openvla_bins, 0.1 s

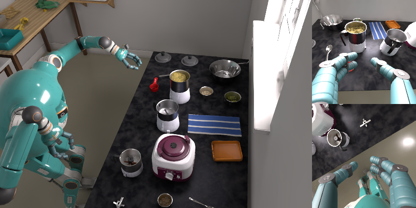R -378 199 1204, 36 67 65, -63 69 -36, 27, tips 0 -22 145, 12 22 147, -12 22 147. L -113 -232 1704, 81 55 20, -29 67 -68, 30, tips 0 24 146, 12 -23 147, -12 -23 147. Base. Camera 1244, -6 -73 -69

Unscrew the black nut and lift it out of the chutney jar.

128 128 128 128 128 128 55 128 128 128 128 128 128 128 128 128 128 128 128 128 128 128 61 128 128 128 128 128 128 128 128 128 130 136 118
